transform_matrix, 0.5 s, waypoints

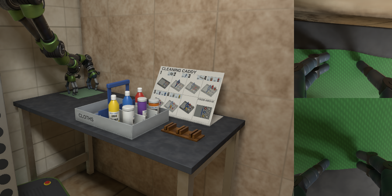R 431 281 22, 1 -1 -100, 27 -96 1, 50, tips 0 -34 146, 12 33 146, -12 33 146. L 628 333 22, 0 1 -100, 27 -96 -1, 50, tips 0 34 146, 12 -33 147, -12 -33 147. Base. Camera -188 -1555 489, 57 78 -26, 81 -59 0
right matrix: 0.964 0.267 0.006 0.431 0.267 -0.964 -0.011 0.281 0.003 0.012 -1.000 0.022; gripper: 0.050; thumb: 0.000 -0.034 0.146; index: 0.012 0.033 0.146; middle: -0.012 0.033 0.146
left matrix: 0.964 0.267 -0.005 0.628 0.267 -0.964 0.011 0.333 -0.002 -0.012 -1.000 0.022; gripper: 0.050; thumb: 0.000 0.034 0.146; index: 0.012 -0.033 0.147; middle: -0.012 -0.033 0.147
base: 0.000 0.000 0.000

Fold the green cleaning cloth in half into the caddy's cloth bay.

right matrix: 0.964 0.267 0.011 0.431 0.267 -0.964 -0.017 0.281 0.006 0.019 -1.000 0.017; thumb: 0.000 -0.034 0.145
left matrix: 0.964 0.266 -0.004 0.629 0.266 -0.964 0.011 0.333 -0.001 -0.012 -1.000 0.016; gripper: 0.051; thumb: 0.000 0.035 0.146
